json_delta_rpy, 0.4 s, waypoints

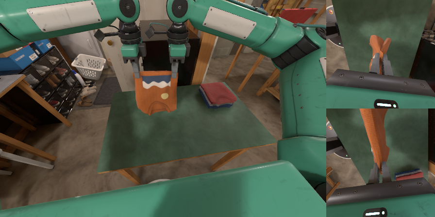R 526 -117 306, 0 1 -100, 99 -14 0, 8. L 548 32 307, 0 0 -100, 99 -15 0, 7. Base. Head -9 49. Camera 133 -12 553, 65 -10 -75, -15 -99 0

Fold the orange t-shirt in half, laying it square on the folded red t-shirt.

{"right": {"position": {"x": 6.7, "y": -4.0, "z": 0.3}, "rotation": {"roll": 0.1, "pitch": 0.1, "yaw": 6.7}, "grip": 0.06}, "left": {"position": {"x": -11.0, "y": -2.9, "z": -0.1}, "rotation": {"roll": -0.3, "pitch": 0.0, "yaw": 6.9}, "grip": 0.06}, "head": {"pan": -0.1, "tilt": 0.0}}
